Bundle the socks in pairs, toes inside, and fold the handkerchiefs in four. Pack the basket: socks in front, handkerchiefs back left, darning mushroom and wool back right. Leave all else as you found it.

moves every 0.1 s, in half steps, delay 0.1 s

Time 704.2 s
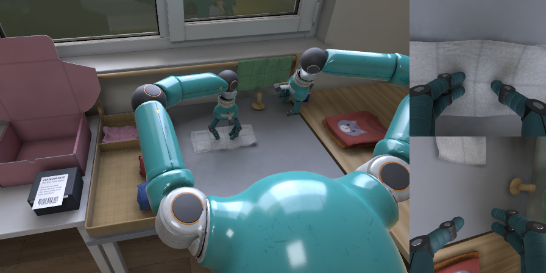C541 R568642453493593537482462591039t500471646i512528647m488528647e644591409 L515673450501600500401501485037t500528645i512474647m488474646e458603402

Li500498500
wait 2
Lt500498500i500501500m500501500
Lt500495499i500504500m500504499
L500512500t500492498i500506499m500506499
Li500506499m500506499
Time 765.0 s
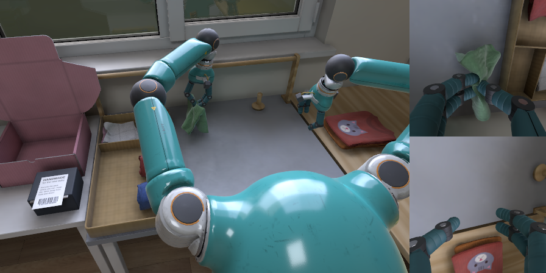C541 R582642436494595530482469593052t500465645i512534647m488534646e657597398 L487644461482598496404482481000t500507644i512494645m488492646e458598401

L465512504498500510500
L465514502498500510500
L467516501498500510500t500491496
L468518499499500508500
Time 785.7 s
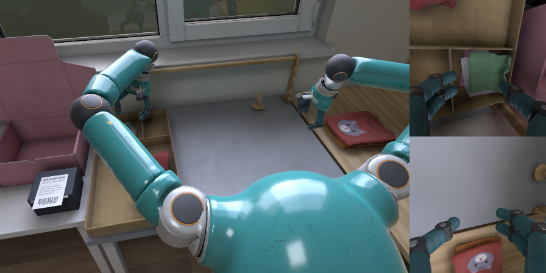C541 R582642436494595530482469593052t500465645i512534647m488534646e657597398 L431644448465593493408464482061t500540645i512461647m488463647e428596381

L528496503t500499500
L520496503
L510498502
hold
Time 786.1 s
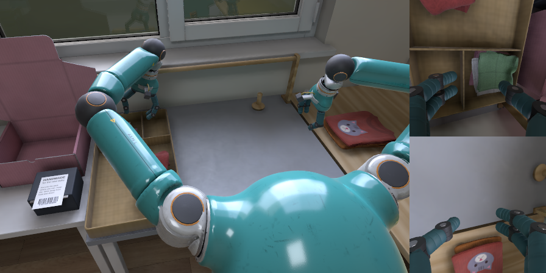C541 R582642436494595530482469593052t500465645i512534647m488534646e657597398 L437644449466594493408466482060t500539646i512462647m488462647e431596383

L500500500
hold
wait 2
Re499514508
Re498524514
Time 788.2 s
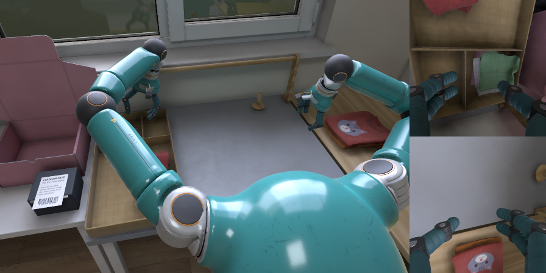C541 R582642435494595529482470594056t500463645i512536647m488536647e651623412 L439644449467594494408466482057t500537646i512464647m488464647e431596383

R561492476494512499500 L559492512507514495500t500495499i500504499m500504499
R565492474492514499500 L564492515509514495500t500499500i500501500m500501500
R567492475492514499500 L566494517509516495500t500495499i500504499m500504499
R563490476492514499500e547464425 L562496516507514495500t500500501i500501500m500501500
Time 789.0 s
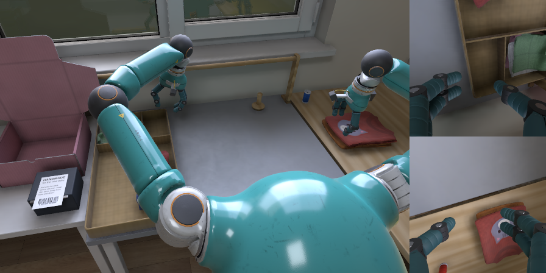C541 R608639425500598521500479598066t500458645i512541647m488541646e669617389 L464641455474596510404474498047t500533646i512469646m488468646e437594388

R543494485494508499500e518498463 L541496509507510497500
R539494484496508499500e517486456 L539496509505510497500
R537494484496508499500e518484454 L537496510505510497500
R537496486494508497500e515484460 L537496510505508497500
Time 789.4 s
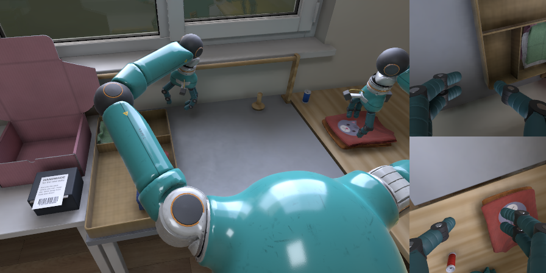C541 R617638422501599517507483598066t500458645i512541647m488541646e673619382 L473640458477596517403476504047t500533645i512469646m488468646e440593390

R539496486494508497500e512488464 L537496510505508497500
R539496486496508499500e513490460 L539496511505510497500
R539496486496508499500e513488458 L537496510507510497500
R543494485494508499500e514486456 L541496511507510497500
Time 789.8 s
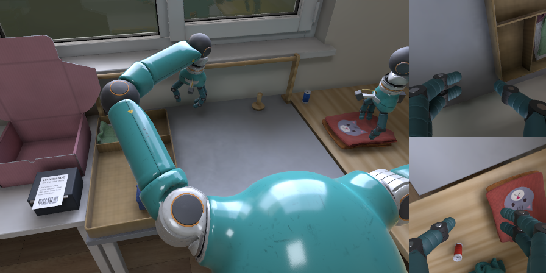C541 R626637419503599513512487598066t500458645i512541647m488541646e676616373 L481639460481596521403478510047t500533645i512469646m488468646e444593392

R550494480494510499500e513484449 L546498516507510495500
R557494477494512499500e511484447 L552502519507512493500
R556496469494514499500e512488441 L557506524508514491500
R553500460494514499500e511490437 L558508528510514491500
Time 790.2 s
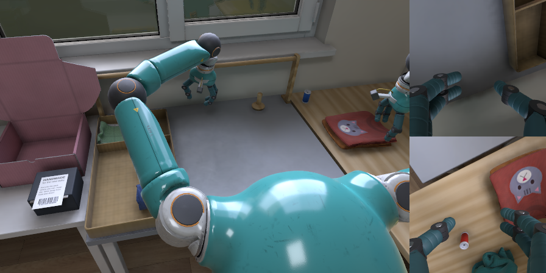C541 R637635414504600509520491598066t500458645i512541647m488541646e679613362 L492639463486595528403481517047t500533645i512469646m488468646e448593394

R545508451496512499500e510498429 L560510528510512489500
R536512443498512502500e508508426 L558510530510512489500
R533512437498512502500e506516426 L558510530510514489500
R533514437498512502500e503516423 L560508530510514489500
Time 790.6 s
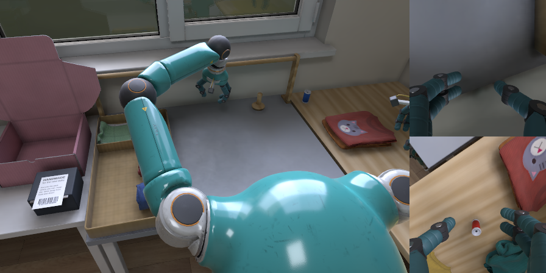C541 R646636404505600506529493595066t500458645i512541647m488541646e681613347 L505641470496594535404486525047t500533645i512469646m488468646e453596398

R531516436498510502500e494502414 L560512528508514489500
R531516436495510503500e486486404 L558512530510514489500
R531514436495512503500e478482401 L556510530510514489500
R533514437498512502500e470480402 L558508530510514489500
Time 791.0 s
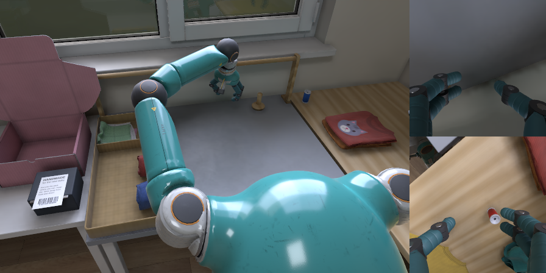C541 R653640390503600503537496593066t500458645i512541647m488541646e680614327 L518643476507591541407492535047t500533645i512469646m488468646e460599402

R533514437498512502500e465484407 L560512530510514491500
R533512437498512502500 L560510530510512489500
R531514436498512502500e468514428 L558510530510512489500
R531516436498512502500e460504426 L558510530510514489500
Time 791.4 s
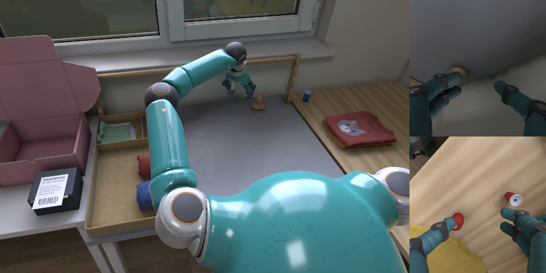C541 R660643376502600501546498589066t500458645i512541647m488541646e673612307 L531645483518587545410496544047t500533645i512469646m488468646e467603405

R533514437497510504500e457502430 L558512530510514489500
R533512439498510502500e463516443 L556510530510514489500
R527512450498510502500e471518457 L549508524508510491500
R518510463498508502500e473504465 L535508518505508495500
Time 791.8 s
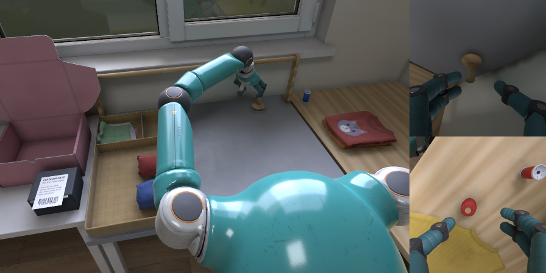C541 R667646362500600500553500585066t500458645i512541647m488541646e664614293 L544647490530582549415500553047t500533645i512469646m488468646e475608408

R510504479e483494481 L518502511
L506500503502502498500
hold
hold
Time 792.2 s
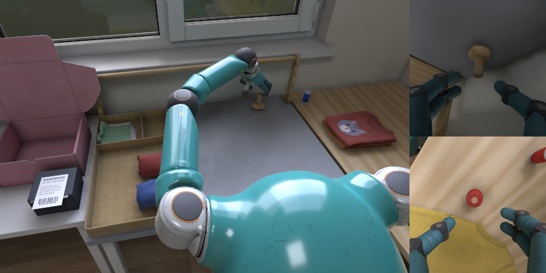C541 R670647357500600499556501583066t500458645i512541647m488541646e661614288 L550648492534580549417501556047t500533645i512469646m488468646e480610408

hold
R496508499t500498500i500501500m500501500 L500506502
R494514499 L501512504
R490520500 L503516507
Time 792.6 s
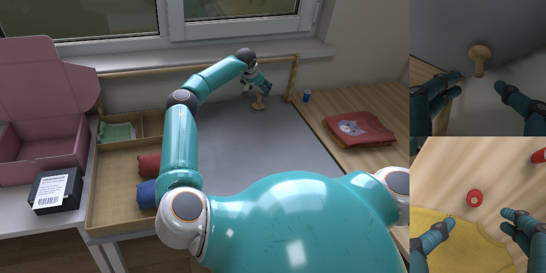C541 R669648357500600499556501583066t500458645i512541647m488541646e661615288 L550648492534580550417501556047t500533645i512469646m488468646e479610408

R488524500i500501500m500501500 L505518509
R488526500 L505520509
R490524500 L505520507
R490526500 L505520507
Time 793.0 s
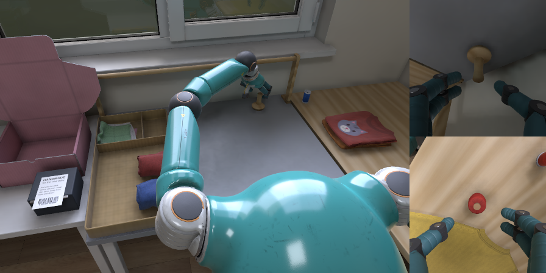C541 R667653357500600499556501583068t500457645i512542647m488542646e660617287 L550652494534580550417501556047t500533645i512469646m488468646e481613409

R490526498 L507518509
R494526499 L507518509
R498526500 L507518509
R498528500 L506518511
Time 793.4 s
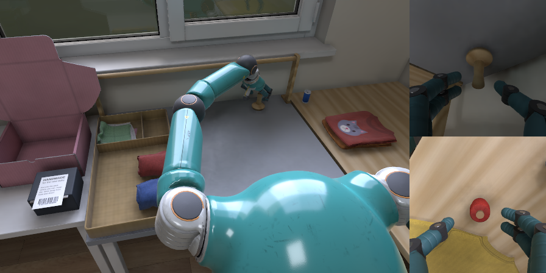C541 R665658357500600499556501583068t500457645i512542647m488542646e659620286 L552656496534580550417501556047t500533645i512469646m488468646e484615409

R500528500 L508518512
R500528500 L508516512
R500528500 L509516510
R500522500e499522496 L505514509
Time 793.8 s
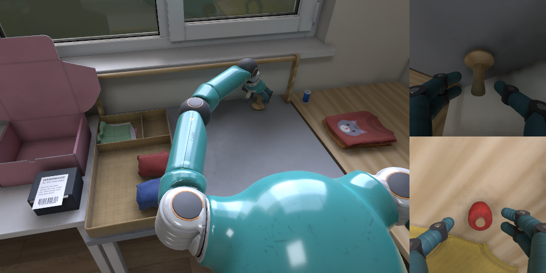C541 R665664357500600499556501583068t500457645i512542647m488542646e659624285 L553660498534580550417501556047t500533645i512469646m488468646e489618409

R500516500 L503510507
R500508500 L501504504
hold
R500500500
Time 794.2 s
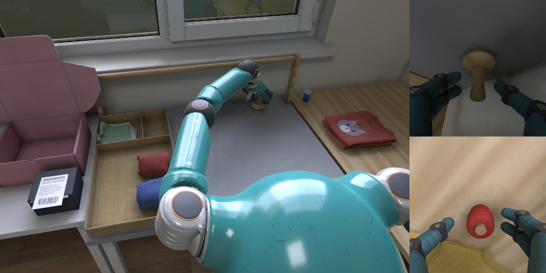C541 R665668357500600499556501583068t500457645i512542647m488542646e659627285 L554662500534580550417501556047t500533645i512469646m488468646e492619409

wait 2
R502502502t500502500i500498500m500498500 L502500502t500499500
R501502504t500506500i500496500m500496500 L503500505t500496500i500503500m500503500
Rt500501500i500499500m500499500 Li500505500m500505500
Rt500504500i500497500m500497500 L500500502t500496500
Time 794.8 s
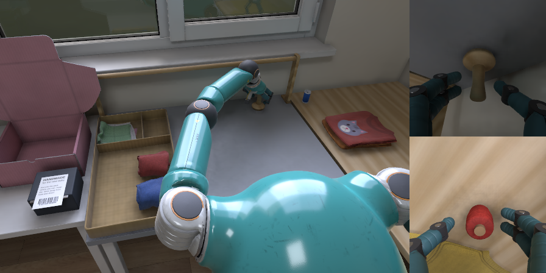C541 R665668357500600499556501583066t500458645i512541647m488541646e659627286 L555662500534580550417501556046t500532645i512469646m488469646e493620409

Rt500502500i500497500 Lt500496500i500504500m500504500
Rt500504500m500497500 Li500502500m500502500
Rt500501500m500498500 Li500502500m500502500
Rt500504500i500497500m500497500 Lt500498500i500502500m500502500
Rt500502500m500497500 Lt500497500i500503500m500502500
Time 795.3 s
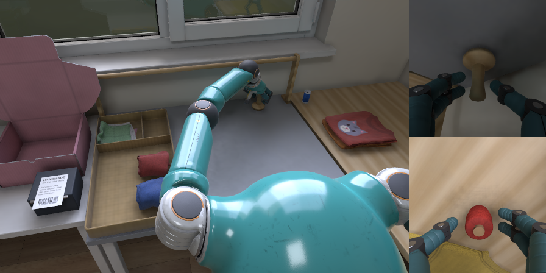C541 R665668357500600499556501583056t500463646i512536647m488537647e659627286 L555662500534580550417501556034t500526645i512475646m488475646e493620409

Rt500503500 Lt500498500i500501500m500501500
Rt500501500 Lt500495499i500503499m500504499
Lt500500501i500500501m500500501
Lt500497500i500503500m500502500
Rt500502500i500497500m500497500 Li500502501m500502501
Rt500504500 Li500501500m500501500
Rt500502500i500497500 Lt500495499i500503499m500504499
Rt500503500i500498500m500498500 Lt500499500i500501500m500501500
Ri500496500m500497500 Lt500497499i500504499m500503499
Rt500503500i500498500 Lt500499501i500504501m500504501
Rt500501500i500498500 Lt500498500i500501500m500501500
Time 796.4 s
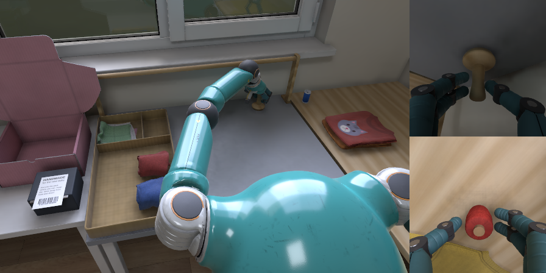C541 R665668357500600499556501583046t500468646i512532647m488532647e659627286 L554662500534580550417501556022t500519645i512480646m488480646e493620409

Rt500504499i500498499m500498499 Lt500499501i500502501m500502501
Rt500503500i500496500m500496500 Lt500498500i500502500m500501500
Ri500498500m500498500 Lt500495499i500504499m500504499
Ri500498500m500498500 Lt500499500i500501500m500501500
Rt500503500i500498500m500498500 Lt500497499i500503499m500503499
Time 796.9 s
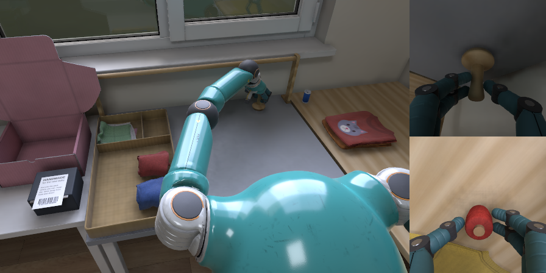C541 R665668357500600499556501583039t500472645i512528646m488528646e659627286 L554662500534580550417501556016t500516645i512484647m488483647e493620409

Rt500499500i500499500m500499500 Lt500494498i500505499m500505499
Rt500499500 Lt500492497i500506498m500507498
Rt500501500i500497500m500497500
Rt500504499i500498500m500498500 Li500506498m500506498
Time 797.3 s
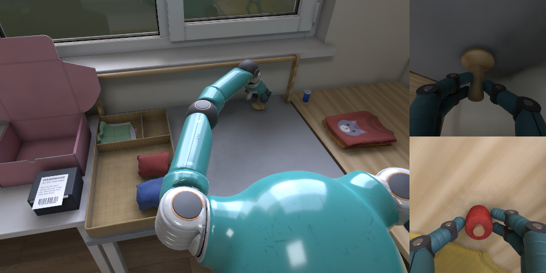C541 R665668357500600499556501583037t500473646i512527646m488527646e659627286 L554662500534580550417501556013t500514645i512485646m488484646e493620409

Rt500503500i500498500m500497500
Rm500499500
Rt500505499i500496499m500496499
Rt500509497i500493498m500494498
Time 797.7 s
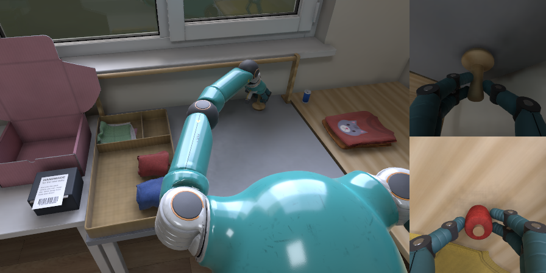C541 R665668357500600499556501583035t500474646i512525647m488525647e659627286 L554662500534580550417501556012t500514645i512486646m488485646e493620409

hold
Ri500493499m500493499
Rt500508498
hold
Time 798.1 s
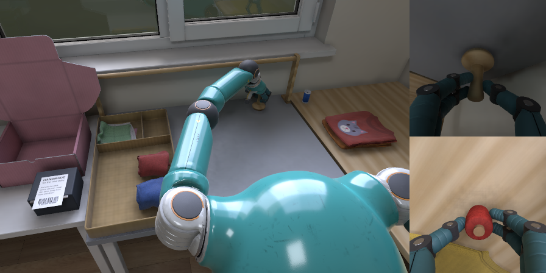C541 R665668357500600499556501583032t500475645i512524646m488525646e659627286 L555662500534580550417501556012t500514645i512486646m488485646e493620409

Ri500493498m500493498
hold
hold
R500496500t500510497i500492498m500492498 L500496500t500491497i500507498m500507498
R500490500 L500494500
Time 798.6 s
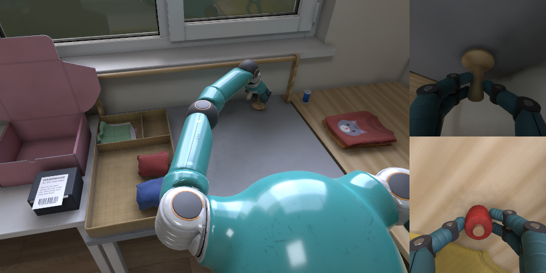C541 R665668357500600499556501583032t500475645i512524646m488524646e659627286 L555662500534580550417501556012t500514645i512486646m488485646e493620409

R500486500t500511497 L500490498m500508498
R500484500 L500488498i500508497m500508497
R500482500 L500488498
R500482500 L500488498
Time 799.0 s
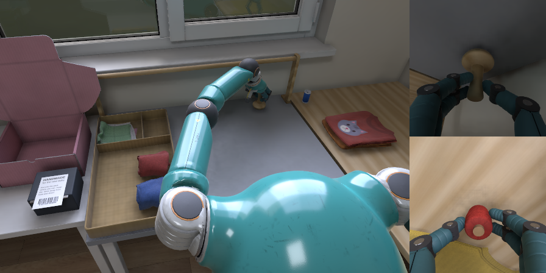C541 R665666357500600499556501583032t500475645i512524646m488524646e659625286 L555660500534580550417501556011t500514645i512486646m488485646e493619409

R500486500 L498490498
R500490500 L498492500
R500494500
hold
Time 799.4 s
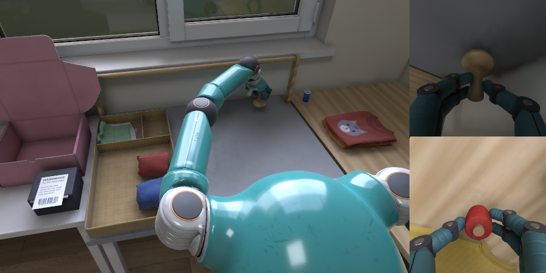C541 R665662357500600499556501583032t500475645i512524646m488524646e660623286 L554658500534580550417501556011t500514645i512486646m488486646e493617409

hold
R500486500 L497492493
R500470502 L490482486500498500500
R497456504 L481478481500496500500
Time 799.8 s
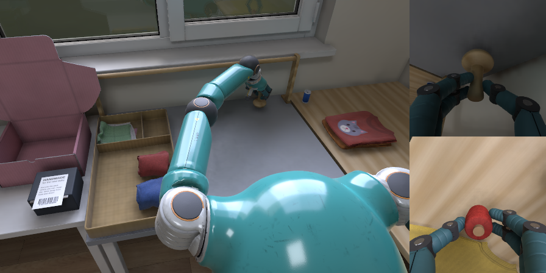C541 R665661357500600499556501583032t500475645i512524646m488524646e660622286 L554658499534580550417501556011t500514645i512486646m488486646e492617409

R497452506 L473480477500492500500
R496454512 L468482474500492500500
R492460521500498500500 L468482472500492500500
R488468533500494500500 L466484472500492500500
